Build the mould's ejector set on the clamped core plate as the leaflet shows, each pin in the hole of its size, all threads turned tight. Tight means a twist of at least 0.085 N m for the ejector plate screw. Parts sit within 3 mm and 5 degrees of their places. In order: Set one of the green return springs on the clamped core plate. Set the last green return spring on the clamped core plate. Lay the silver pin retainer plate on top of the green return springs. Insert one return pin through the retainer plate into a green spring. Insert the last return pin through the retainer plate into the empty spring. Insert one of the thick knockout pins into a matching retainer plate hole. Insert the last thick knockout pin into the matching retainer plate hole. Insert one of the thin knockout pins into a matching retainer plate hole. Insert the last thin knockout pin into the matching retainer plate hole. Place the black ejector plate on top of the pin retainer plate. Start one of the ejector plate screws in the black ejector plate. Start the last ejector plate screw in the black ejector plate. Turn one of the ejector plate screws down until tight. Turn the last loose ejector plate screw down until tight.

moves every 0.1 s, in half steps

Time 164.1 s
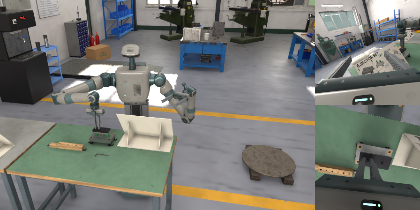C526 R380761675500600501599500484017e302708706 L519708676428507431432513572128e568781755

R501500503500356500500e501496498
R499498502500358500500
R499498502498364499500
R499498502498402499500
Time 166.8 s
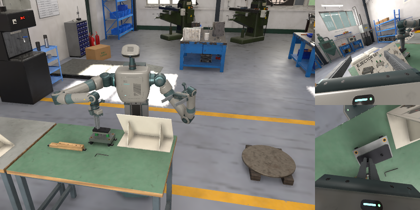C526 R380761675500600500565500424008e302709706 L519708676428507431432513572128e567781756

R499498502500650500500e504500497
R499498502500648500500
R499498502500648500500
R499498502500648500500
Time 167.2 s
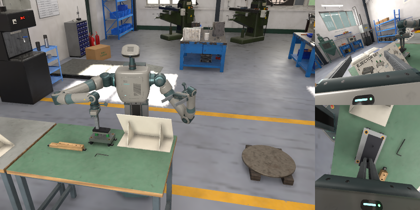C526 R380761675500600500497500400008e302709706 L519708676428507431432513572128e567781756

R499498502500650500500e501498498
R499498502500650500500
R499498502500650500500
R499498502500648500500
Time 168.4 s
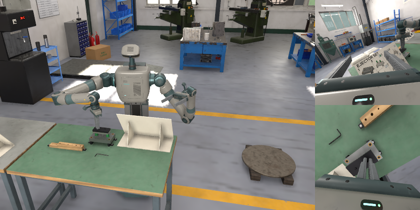C526 R380762675499600500452499588008e303709705 L519708676428507431432513572128e567781756

R501498503500586500500
R501498503501554498500
R501498503501532498510
R501498503498518499509
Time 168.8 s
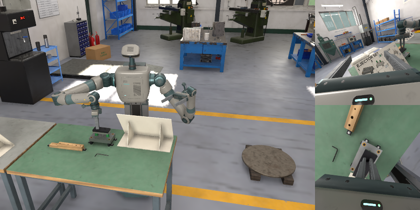C526 R380762675500600501490499599018e303710705 L519708676428507431432513572128e567781756

R499498502500500500500
R499498502500458500500
R499498502500414500500e501492498
R499498502500380500500
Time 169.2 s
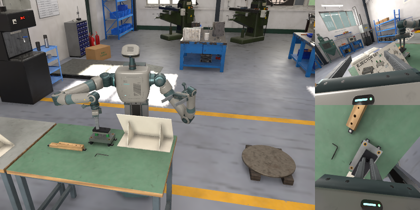C526 R380761675500600501481499598017e303710705 L519708676428507431432513572128e567781756

R499498502500366500500
R499498502500360500500
R499500502500358500500
R499500502500358500500
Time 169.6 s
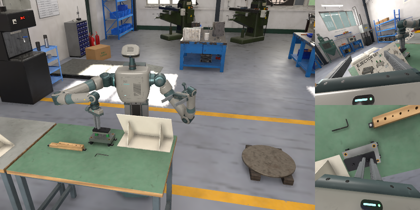C526 R380761675500600500414500551017e303709705 L519708676428507431432513572128e568781755

R499498502500356500500
R501498503500356500500
R501498503500356500500e498494499
R501498503498358499500
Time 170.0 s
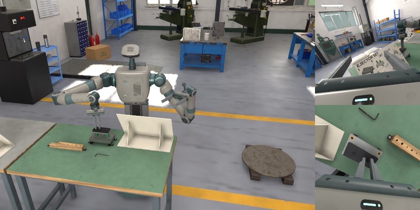C526 R380761675500600501401500483017e303709705 L519708676428507431432513572128e568781755

R499498502498358499500
R499498502500358500500
R499498502499358502500
R499498502499358502500
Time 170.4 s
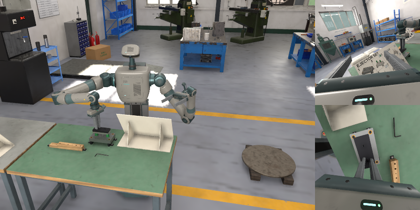C526 R380761675500600501452501412017e302709705 L519708676428507431432513572128e568781755

R499500502500356500500
R499500502500356500500
R499500502500358500500e497494501
R501498503498358499500
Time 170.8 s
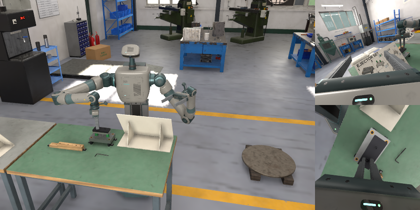C526 R380762675500600501520501402017e303709705 L519708676428507431432513572128e568781755

R501498503498358499500
R501498503500356500500
R499498502500356500500
R500498500500358500500
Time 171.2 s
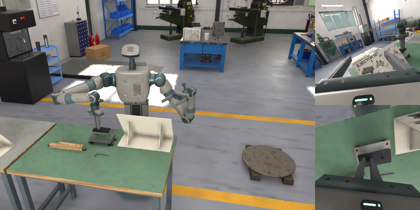C526 R380762675500600501589500455017e302708705 L519708676428507431432513572128e567781756

R499498502500358500500
R499498502498358499500
R499498502498358499500
R499498502500358500500e501494498
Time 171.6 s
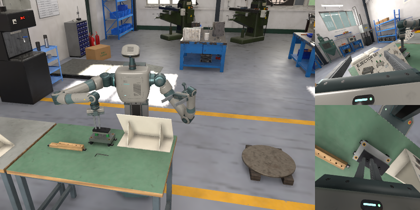C526 R380761675500600500597500523017e302708706 L519708676428507431432513572128e567781756

R499498502500364500500
R501498503500400500500
hold
hold
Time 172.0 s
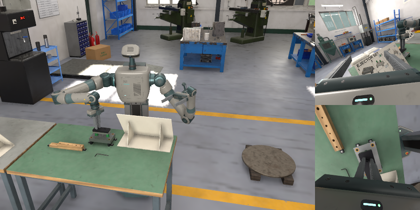C526 R380761675500600500559500581017e302707705 L519708676428507431432513572128e568781755

hold
hold
hold
R499500502
R499500502500500500483
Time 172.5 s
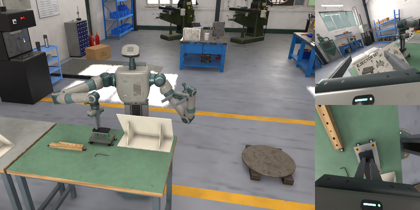C526 R380761675500600500557500582017e302707705 L519708676428507431432513572128e568781755

hold
hold
hold
R499500502500508500500
R499500502500546500500
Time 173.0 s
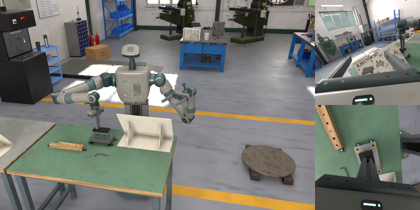C526 R380761675500600500557500582009e302708705 L519708676428507431432513572128e568781755

R499500502500590500500
R499500502500624500500
R499500502500640500500
R499500502500646500500
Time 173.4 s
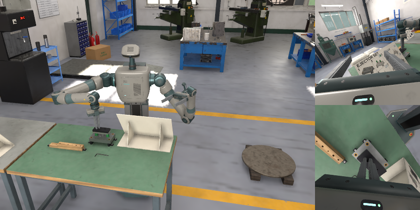C526 R380761675500600500593500537009e302708706 L519708676428507431432513572128e567781755

R499500502500648500500e500500500
R499500502500650500500
R499500502500650500500
R499500502500650500500
